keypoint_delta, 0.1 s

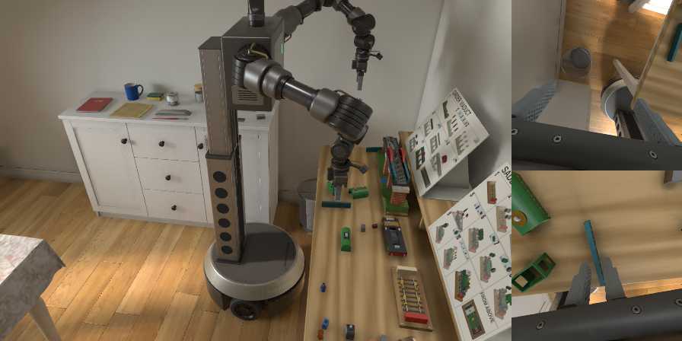R 286 853 1135, 0 100 0, -10 0 -100, 18. L 501 656 1800, 0 100 0, -19 0 -98, 110. Base. Camera 1716, -2 54 84, 100 3 0

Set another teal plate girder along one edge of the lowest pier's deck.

R500502500501499500501500500 L500500500 B500500500
